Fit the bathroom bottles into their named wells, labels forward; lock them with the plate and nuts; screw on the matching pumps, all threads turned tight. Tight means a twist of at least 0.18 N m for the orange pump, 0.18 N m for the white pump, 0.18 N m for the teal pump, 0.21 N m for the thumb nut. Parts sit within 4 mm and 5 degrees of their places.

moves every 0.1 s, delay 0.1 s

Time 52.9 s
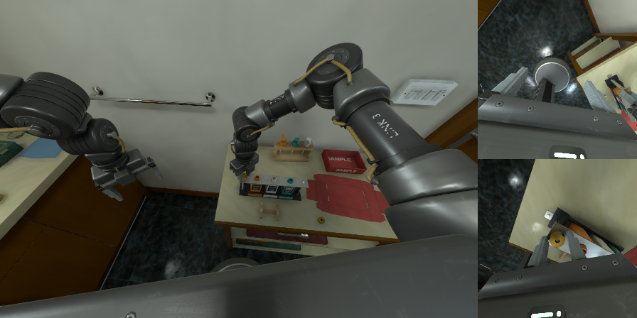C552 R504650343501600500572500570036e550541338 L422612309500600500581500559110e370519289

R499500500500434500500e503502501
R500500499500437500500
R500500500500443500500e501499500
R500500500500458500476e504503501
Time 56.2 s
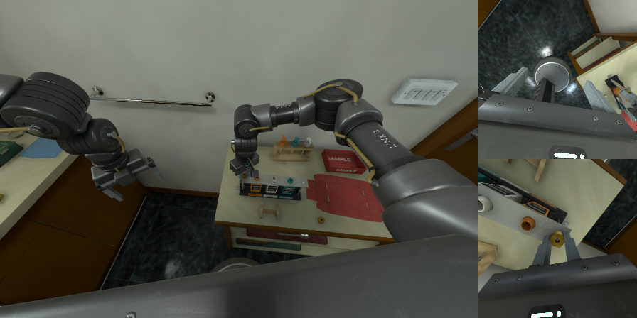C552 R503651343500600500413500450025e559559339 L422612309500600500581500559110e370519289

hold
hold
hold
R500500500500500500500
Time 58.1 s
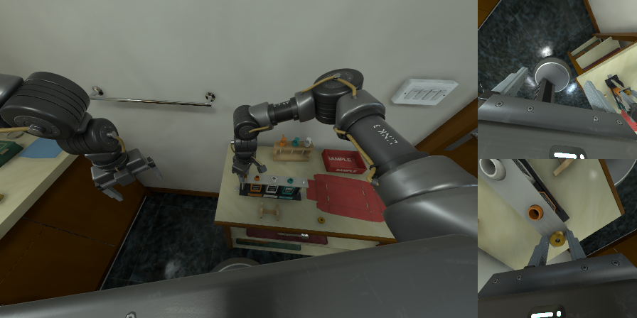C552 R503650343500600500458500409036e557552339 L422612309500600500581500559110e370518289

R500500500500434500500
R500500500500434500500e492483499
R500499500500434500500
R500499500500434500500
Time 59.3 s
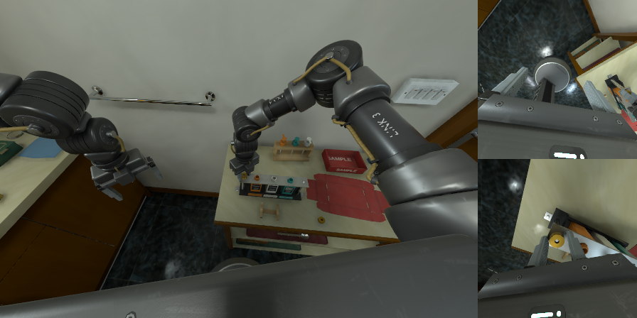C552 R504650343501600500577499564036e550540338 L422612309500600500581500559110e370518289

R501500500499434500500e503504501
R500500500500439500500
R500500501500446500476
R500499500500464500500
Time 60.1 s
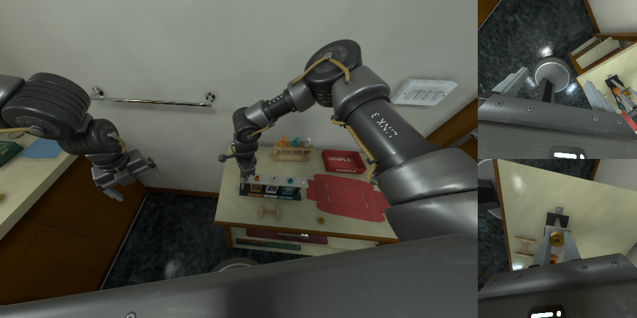C552 R504651343501600500468500595025e549540338 L422613309500600500581500559110e370519289

R500500501500534500500
R500500501500551500500
R500500501501559500500
R500500501501562500500
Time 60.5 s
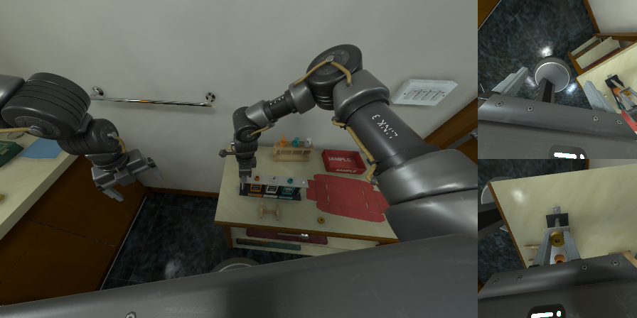C552 R504651343501600500506500600025e551543338 L422613309500600500581500559110e370519289

R500500501501564500500
R500500501501564500500
R500500501501565500500e507513501
R500500501501564500500
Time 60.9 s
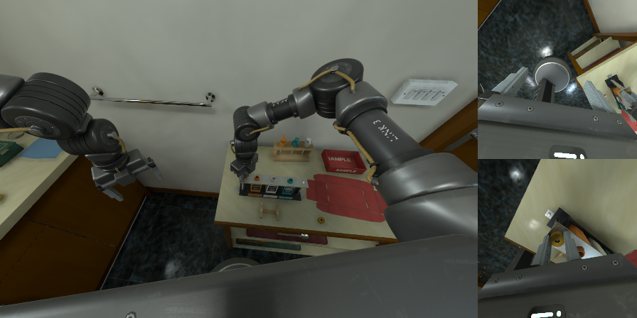C552 R504651343500600499578500562025e555549339 L422612309500600500581500559110e370519289

R500500501501563500500
R500500501501564500500
R500500501500564499500
R500500501500563499500e503509499
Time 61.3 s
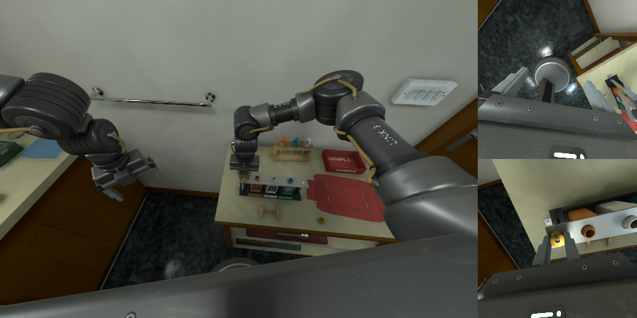C552 R504651343500600500598500480025e558555339 L422613309500600500581500559110e370519289

R500500501500564500500e498500501
R500500501500564499500
R500500501500563499500e498498500
R500500501500560500500e500500500
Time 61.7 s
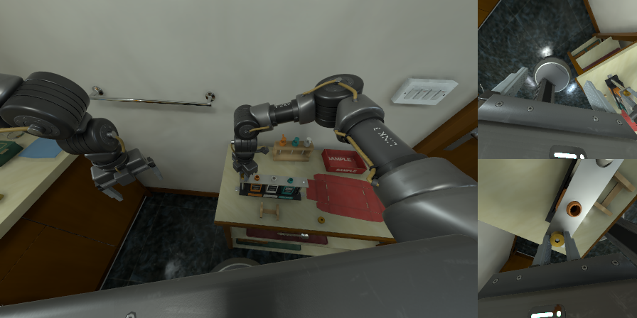C552 R503650343500600500548500412025e558556340 L422612309500600500581500559110e370518289

R500500501500555500500e499498500
R500500501500543500500e497497501
R500500501500531500500
R500500500500517500500
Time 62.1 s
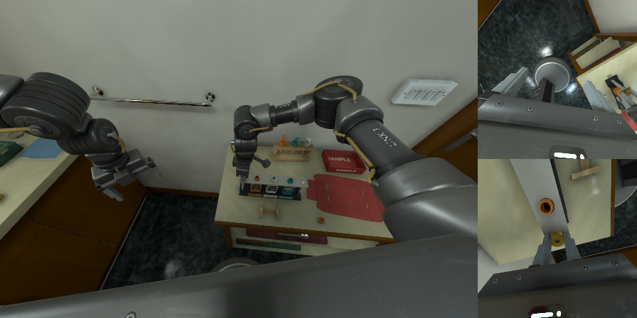C552 R503651343500600500478500403025e558556339 L422612309500600500581500559110e370518289

hold
hold
hold
R500500500500502500511
hold
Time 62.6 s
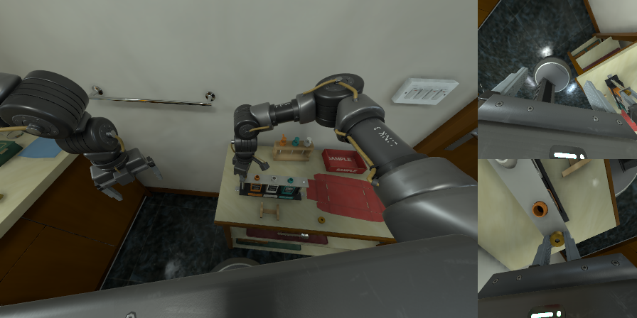C552 R503650343500600500464500407025e558556339 L422612309500600500581500559110e370518289

hold
hold
R501497500500500500500
R503489499500498500500
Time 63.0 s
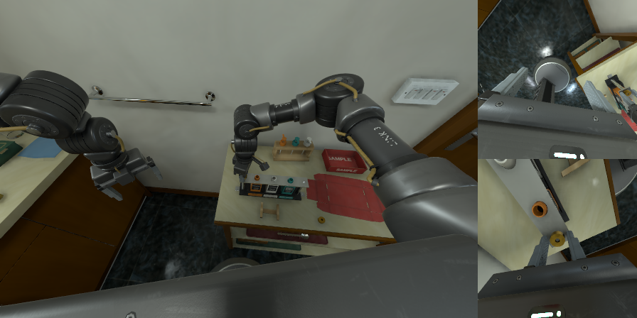C552 R503650343500600500463500407036e558556339 L422612309500600500581500559110e370518289

R511481495500491500514
R526476488500479500500e526476500
R542478481500467500500e539474498
R555485476500458500500
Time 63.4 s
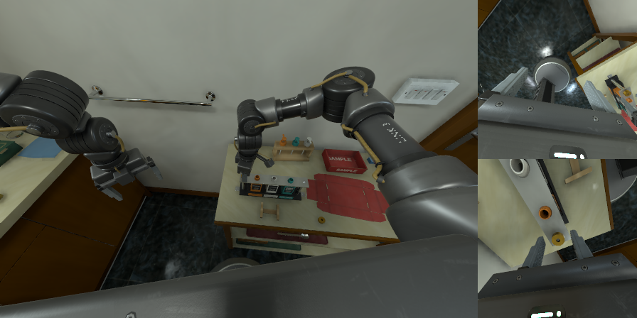C552 R508644341500600500475500403050e564551339 L422612309500600500581500559110e370518289

R561493472500452500500
R563498472500450500500
R563500472499450499500
R563500471499450499500
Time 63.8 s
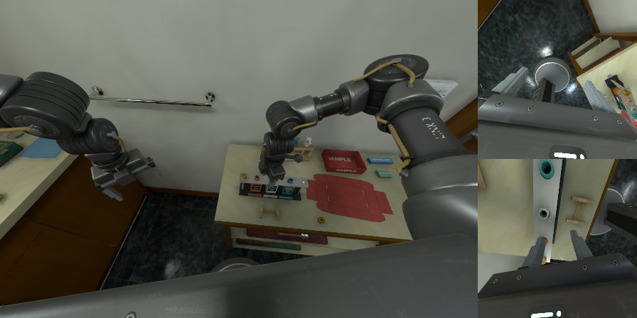C552 R530640331499600501536501407050e584545337 L422612309500600500581500559110e370518289

R562500471500450499500e558497476
R562500472500450500500
R562500472500450500500
R562501472499450500500
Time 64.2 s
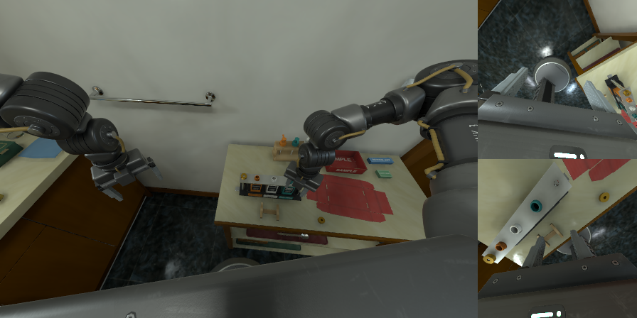C552 R555641320500600500586500449050e609544327 L422612309500600500581500559110e370518289

R561508472500451499500
R556522474500455499500
R548537477500461499500e543525453
R534551485499472500500e525529467
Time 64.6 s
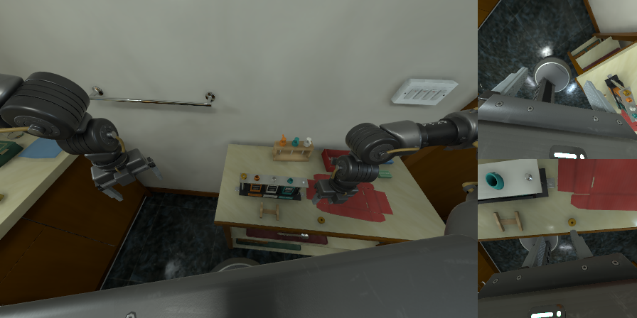C552 R578644310500600500599500512050e633550308 L422612309500600500581500559110e370518289

R519554492500484500500e511528484
R508543498500493500500e501526494
R502527500
hold
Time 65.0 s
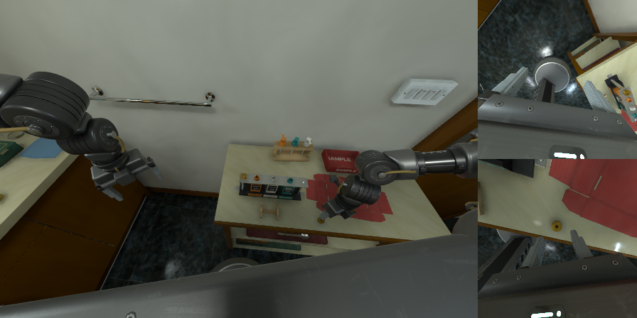C552 R588663305500600499592500538050e639561299 L422612309500600500581500559110e369518289

R499503499
hold
hold
R499506501
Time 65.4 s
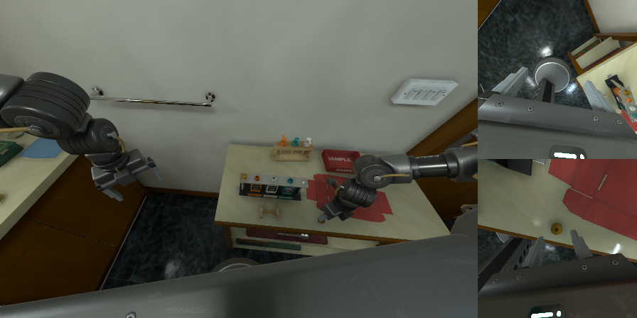C552 R588666305500600500592500539050e639563299 L422612309500600500581500559110e370518289

R499513501500500500493
R499523500
R500528499
R500524499
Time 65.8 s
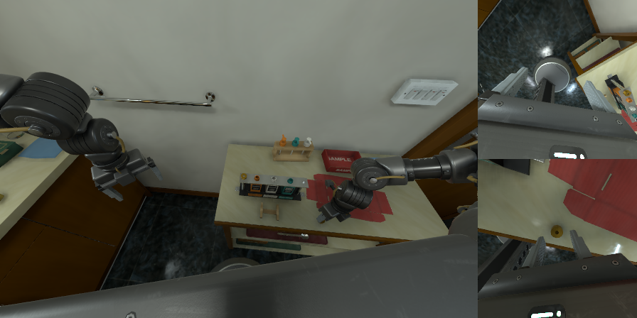C552 R588671305500600500592500538043e638566300 L422612309500600500581500559110e370518289

R500515500
R499507500
R499504500
hold
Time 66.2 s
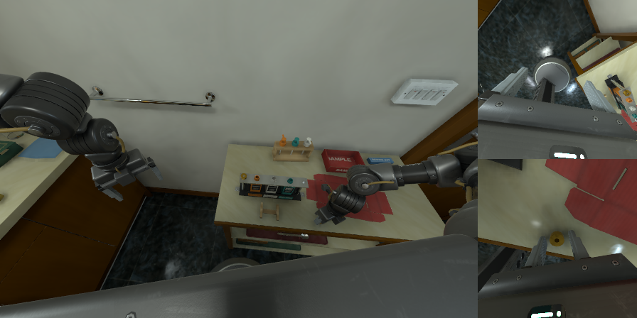C552 R588678305500600500592500538043e637570300 L422612309500600500581500559110e370518289

hold
hold
R500500500500500500469
hold
hold
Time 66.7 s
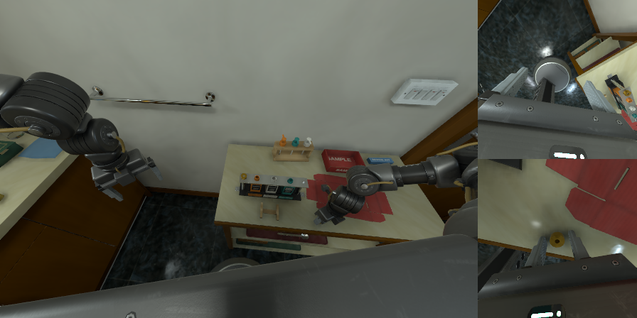C552 R588679305500600500592500538041e636570301 L422612309500600500581500559110e370518289

R500500499
hold
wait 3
R500491500
R500480501500499500500
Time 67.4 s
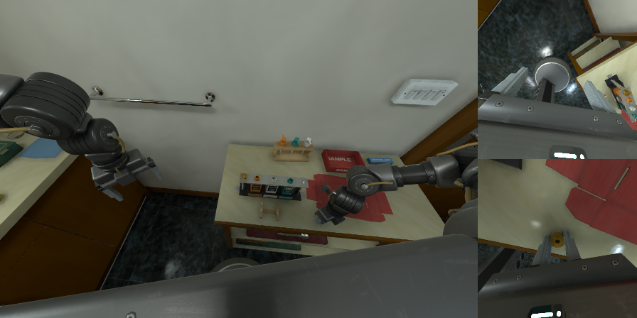C552 R588679305500600500592500538025e637570301 L422612309500600500581500559110e370518289

R499461503501495500500
R497447506500490500500
R493438512500478500500e501463505
R490441518500467499500
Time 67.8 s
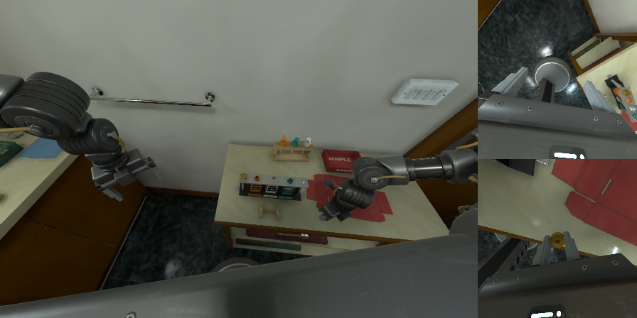C552 R587666306500600501590500544025e639563299 L422612309500600500581500559110e370518289

R488452524500458499500
R486466527499454499500
R486479528499452499500
R486488527500452500500
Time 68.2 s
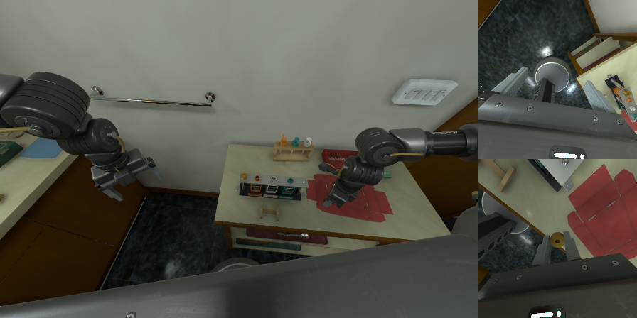C552 R583646315500600500556500583025e637552304 L422612309500600500581500559110e370518289

R486493527500451500500e484493518
R485497527500451500500e483492519
R485499527500452500500
R486500527500451500500
